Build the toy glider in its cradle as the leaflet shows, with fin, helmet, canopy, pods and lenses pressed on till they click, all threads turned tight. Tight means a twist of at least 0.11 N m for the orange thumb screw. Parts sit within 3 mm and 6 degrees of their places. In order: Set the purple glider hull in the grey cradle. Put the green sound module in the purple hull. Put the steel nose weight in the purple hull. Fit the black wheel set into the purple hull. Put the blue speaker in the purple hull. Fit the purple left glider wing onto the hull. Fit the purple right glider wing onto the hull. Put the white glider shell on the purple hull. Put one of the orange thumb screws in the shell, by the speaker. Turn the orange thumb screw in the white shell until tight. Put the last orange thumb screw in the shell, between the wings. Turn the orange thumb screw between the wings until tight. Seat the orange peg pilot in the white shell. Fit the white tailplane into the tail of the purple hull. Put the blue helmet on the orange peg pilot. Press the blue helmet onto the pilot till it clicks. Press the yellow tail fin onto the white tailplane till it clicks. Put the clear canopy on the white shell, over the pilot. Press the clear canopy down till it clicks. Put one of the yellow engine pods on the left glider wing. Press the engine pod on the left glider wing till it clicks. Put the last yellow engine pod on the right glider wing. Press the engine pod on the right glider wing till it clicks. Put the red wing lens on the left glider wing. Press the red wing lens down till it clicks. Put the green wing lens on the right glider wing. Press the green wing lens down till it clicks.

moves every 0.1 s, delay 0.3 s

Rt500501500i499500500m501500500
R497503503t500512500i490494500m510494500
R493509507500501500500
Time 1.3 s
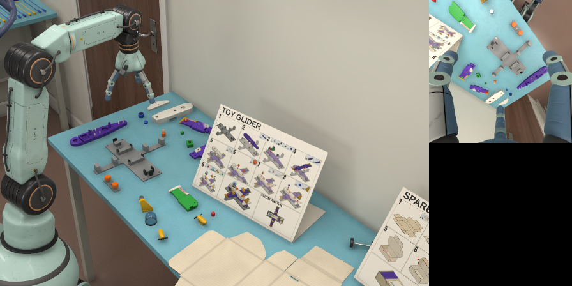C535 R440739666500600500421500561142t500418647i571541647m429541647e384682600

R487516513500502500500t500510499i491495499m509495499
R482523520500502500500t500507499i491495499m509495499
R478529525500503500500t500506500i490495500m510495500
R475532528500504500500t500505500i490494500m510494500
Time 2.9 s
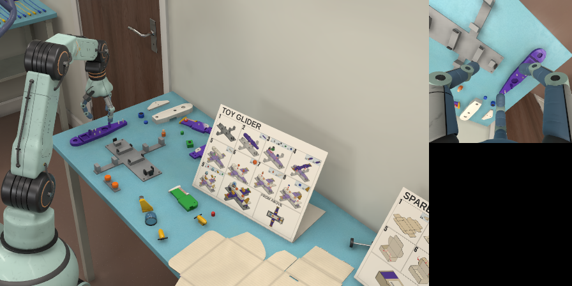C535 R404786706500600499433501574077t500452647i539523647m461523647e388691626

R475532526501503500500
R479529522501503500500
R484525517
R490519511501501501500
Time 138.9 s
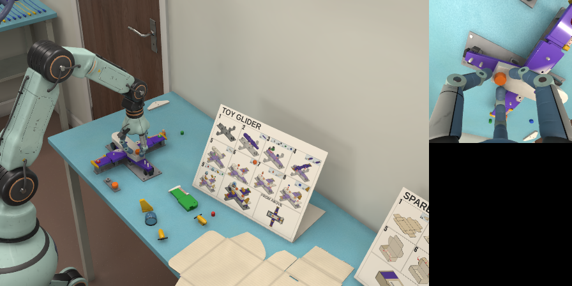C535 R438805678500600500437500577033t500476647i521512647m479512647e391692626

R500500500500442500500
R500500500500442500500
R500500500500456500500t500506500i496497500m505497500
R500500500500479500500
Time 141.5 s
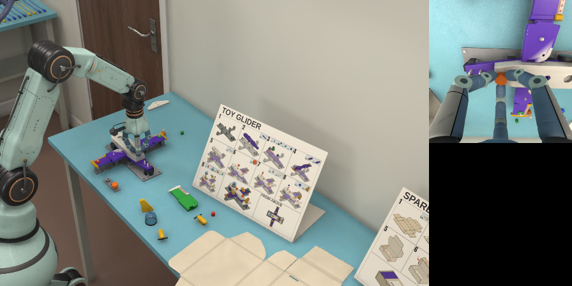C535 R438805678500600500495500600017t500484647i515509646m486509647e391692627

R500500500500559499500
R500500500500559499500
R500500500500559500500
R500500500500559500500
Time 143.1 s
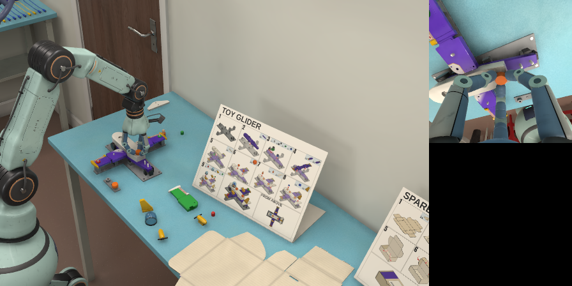C535 R439806678500600500464500407017t500484647i515509646m486509647e391692627

Rt500509496i489495495m508492495
hold
Rt500505498i494497497m505495497
Rt500501500i499500500m501500500
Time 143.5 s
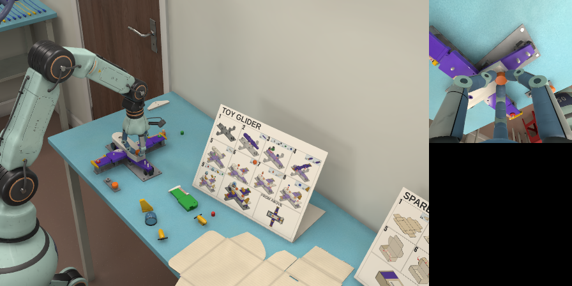C535 R439806678500600500447500415017t500484647i515509646m486509647e391692627

Rt500498500i502501500m499501500
Rt500496500i503502500m497502500
Rt500492499i506503499m494503499
Rt500492500i505503500
Rt500495500i503501500
Rt500499500
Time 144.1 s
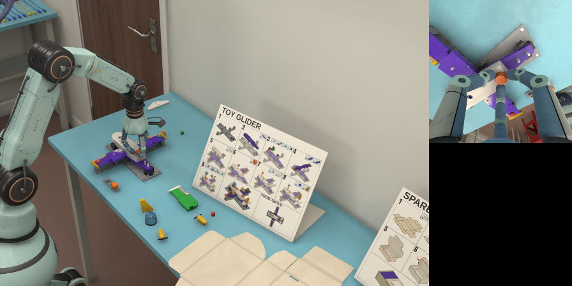C535 R439806678500600500447500415022t500482647i517510647m484510647e391692627

R500500500500489500500
R500500500500466500500t500501500
R500500500500448500500
R500499500500442500500
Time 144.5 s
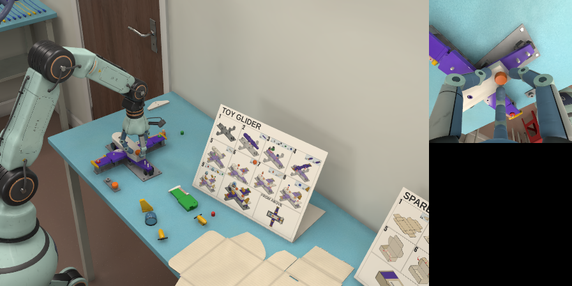C535 R439806678500600500449500414034t500475647i522512646m479512646e391692627

R500500500500441500500
R500500500500441500500
R500500500500441501500
R500500500500442501500
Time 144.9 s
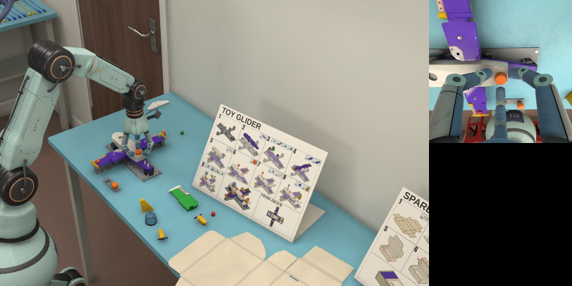C535 R439805678500600500522500403033t500475647i522512646m479513646e391692627

R500500500500442500500
R500500500500442500500
R500500500500441500500
R500500500500441500500
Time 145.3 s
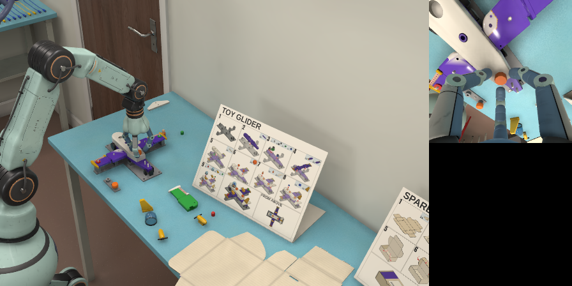C535 R439806678500600500590500456033t500475647i522512646m479513646e391692627

R500500500500441500500
R500500500500441500500
R500500500500442500500
R500500500500441500500
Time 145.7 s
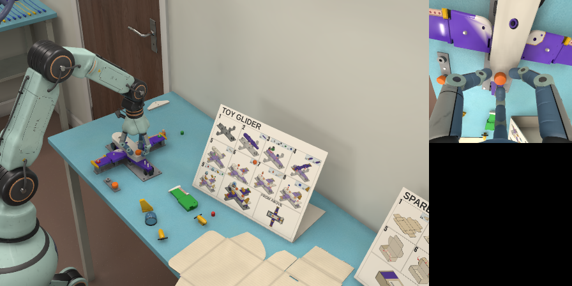C535 R439806678500600500591500542033t500475647i522512646m479513646e391692627

R500500500499441500500
R500500500499441500500
R500500500500441500500
R500500500500442501500
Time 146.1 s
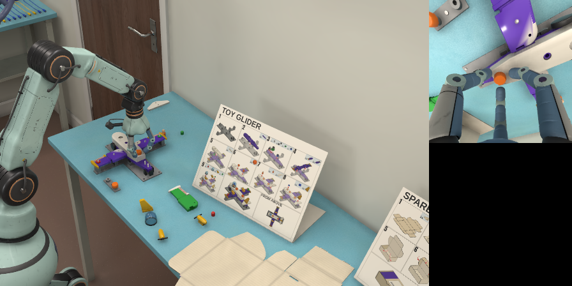C535 R439806678500600500525499597033t500475647i522512646m479513646e391692626

R500500500500442500500
R500500500500442500500
R500500500500441500500
R500500500500441500500
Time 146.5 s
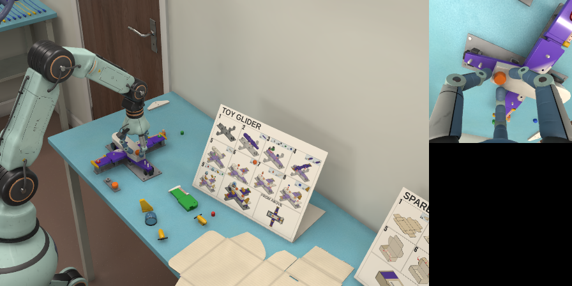C535 R438806678500600500441500580033t500475647i522512646m479513646e391692627

R500500500500441500500
R500500500500441500500
R500500500500453500500t500505500i496498500m503498500
R500500500500476500500
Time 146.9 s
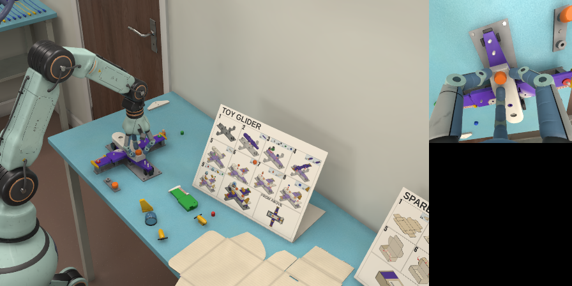C535 R439806678500600500401500516033t500475647i522512646m479513646e391692627

R500500500500493500500t500506500i496498500m503498500
Rt500505500i496498500m504498500
Rt500505500i496498500
Rt500500499i496498500m504498500
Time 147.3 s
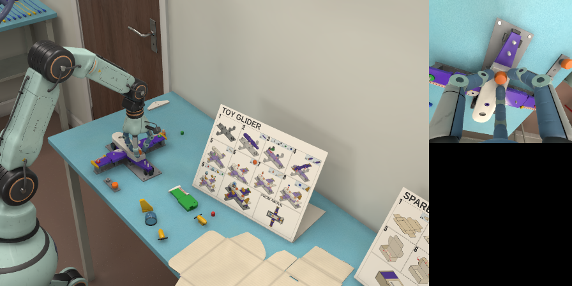C535 R439806678500600500412500452026t500480647i519510647m481511646e391692627

Ri500500499m504498500
Rt500500499i500500499m504498500
Rt500509497i491495495m507496496
Rt500515494i482490491m514491491
R500500500500509500500t500517493i480488489m517490489
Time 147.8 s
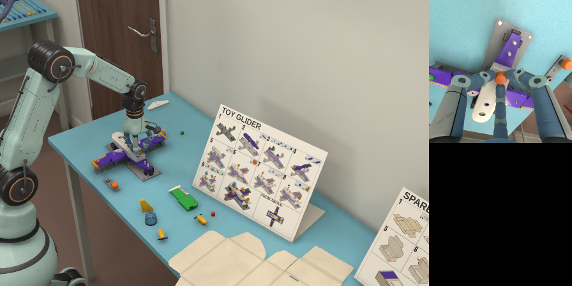C535 R439805678500600500413500452021t500482647i516509647m484509646e391692627

R500500500500528500500
R500501500500543500500
R499501500500548500500t500516492i480488489m517489489
R499501500500548500500t500518490i478486486m520488486
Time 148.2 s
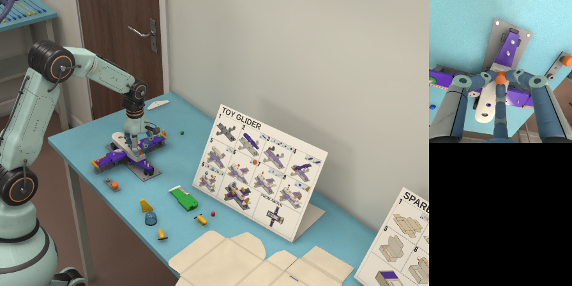C535 R439806678500600500408500462017t500484646i515509646m486508646e391692627

R499502500500548500500t500520489i476485484m522486485
R500502500500549500500t500521488i475485483m523486484
R500502500500548500500
R499502500500548500500
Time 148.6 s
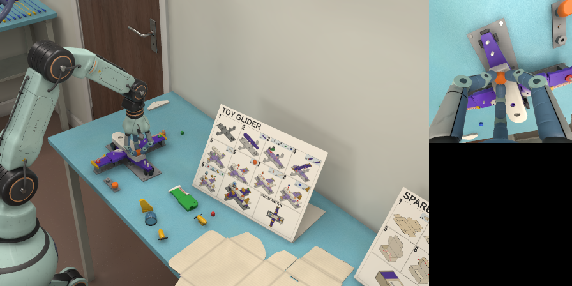C535 R439806678500600500405500532016t500484647i514509646m486508645e391692627

R499502500500548500500
R499502500500539500500
R500502500500520500500
hold
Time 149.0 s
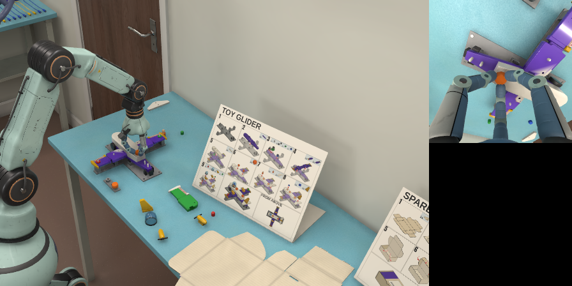C535 R439806678500600500451500587016t500484646i514509646m486508645e391692627

hold
R500502500500524500500
R500502500500549500500
R499502500500558500500
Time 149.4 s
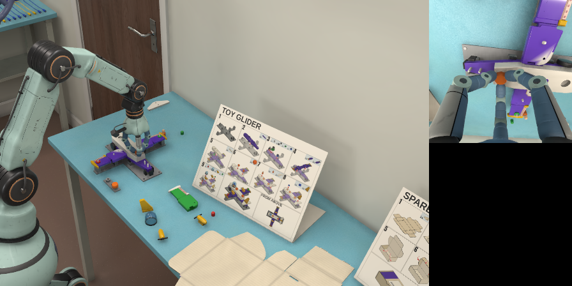C535 R439806678500600500476500597016t500484646i514509646m487508645e391692627

R499502500500554500500
R499502500500535500500m520483485
Ri471490483m518481485
Ri470492483m516479485
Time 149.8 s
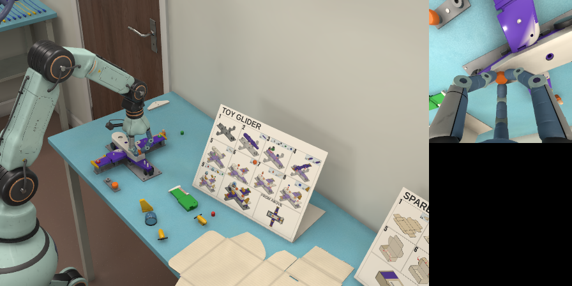C535 R439806678501600500542500591016t500484646i517506646m489510645e391692627

hold
R500502501500504500500i469494483m515477485
R500502501500523500500
R500502501500540500500
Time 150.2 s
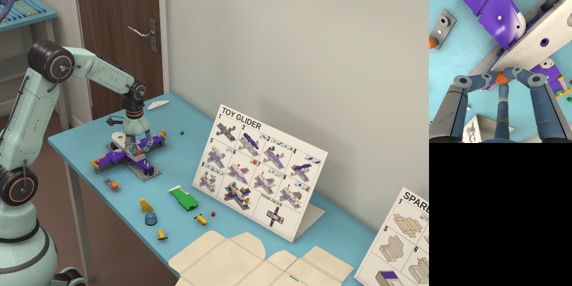C535 R439806677500600500560500580016t500485646i518504646m491512645e391692627

R500502501500531500500t501520489i468496482m514476485
R500503500500512500500t501518491i470500485m511475487
Rt501513494i476505490m506477490
Rt501508496i481507494m503482494
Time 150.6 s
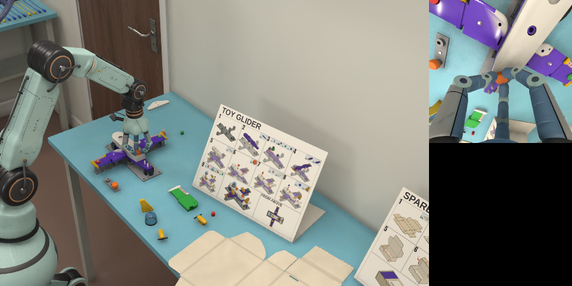C535 R438806678500600500582500557015t500485645i517502646m491512644e391692627

Rt501505498i490501497m503492497
Rt500502499i497501499m501497499
Rt500499500i502499500m500501500
Rt500497500i503501500m498502500
Rt500496500i504503500m496502500
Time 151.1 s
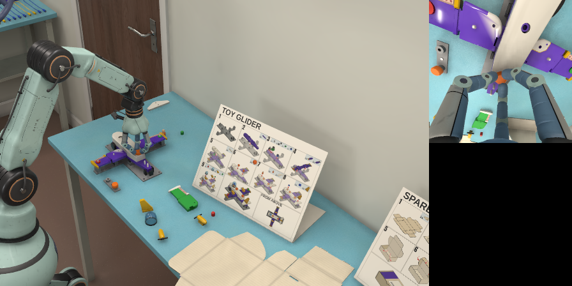C535 R438805678500600500587500548014t500486645i515502645m490511645e391692626

Rt500490501i508509501m488503502
Rt500489501i508510501m487503502
Rt500493501i506509502m491500502
R500499500t500498500i504509502m496499501
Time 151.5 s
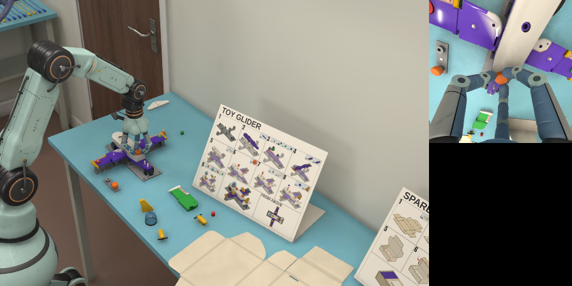C535 R438806678500600500588500548020t500482645i519502645m489514644e391692627

R500493500500499500500i503508502m499498500
R499487499500496500500i502506501
R496487491500483500500i499500500
R492491483500469500500i498497500
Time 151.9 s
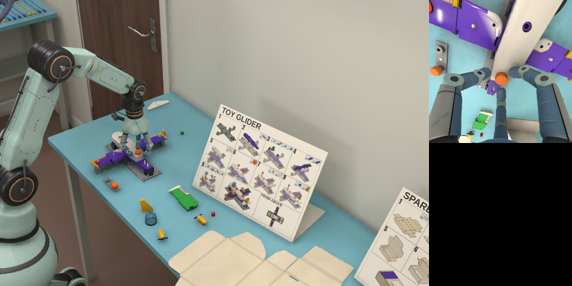C535 R438806678500600500588500548038t500473647i524512646m477515647e391692627

R488497477500460500500
R487501475499455500500t500502501i497497500m502499501
R487503475499453500500t500505499i494496498m506496498
R486504474500452501500t500501500i498499500m501499500
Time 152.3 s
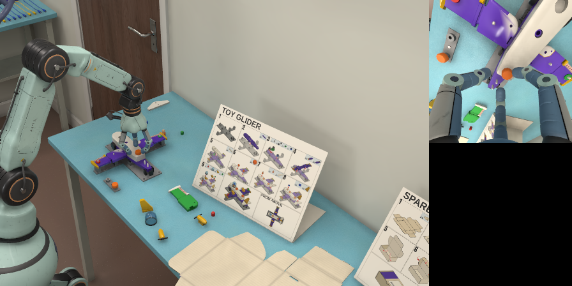C535 R437802675500600500577500563040t500473646i525517647m477514646e387689622

R486504473500452501500
R487504474499452500500i501500501m498501501
R487504475499452500500
R487504475499453500500
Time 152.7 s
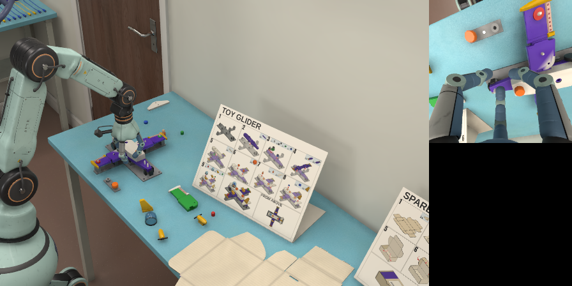C535 R430802663500600501510499599031t500476646i520512646m480511646e382685616

R488507476500457500500
R490510480500464500500
R493512487500475500500
R496513493499486500500
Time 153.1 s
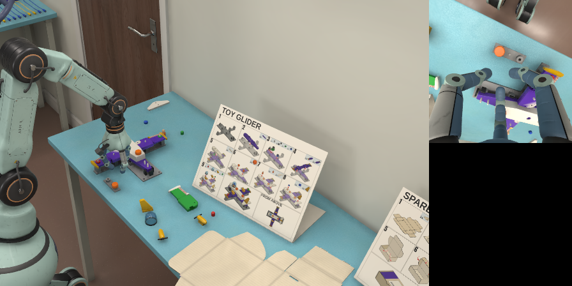C535 R425804651500600500442500582034t500475646i522512647m478512646e376683610

R498509497499494500500
hold
hold
hold
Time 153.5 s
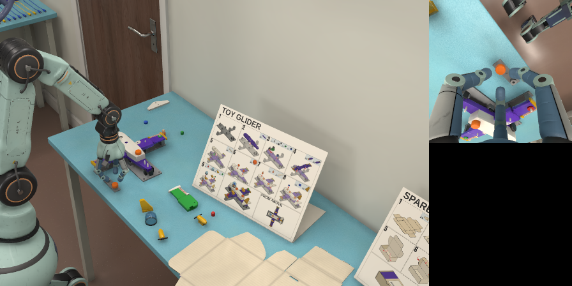C535 R421809645500600501416500554034t500475646i522512647m478512646e375682609

R501507500
R501514500
R500516500
R500514500
